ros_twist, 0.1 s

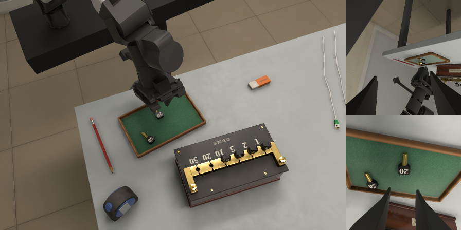R 494 -173 58, 43 2 -90, -8 100 -1, 36. L 214 92 154, 37 -71 -60, 77 59 -22, 75. Camera 848 -293 648, -46 20 -87, 48 88 -5

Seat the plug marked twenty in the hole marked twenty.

right_twist: {linear: {x: -0.021, y: -0.004, z: -0.041}, angular: {x: 0.00, y: 0.17, z: 0.13}}
right_gripper: {position: 0.036}
left_twist: {linear: {x: 0.000, y: 0.000, z: 0.000}, angular: {x: 0.00, y: 0.00, z: 0.00}}
left_gripper: {position: 0.075}
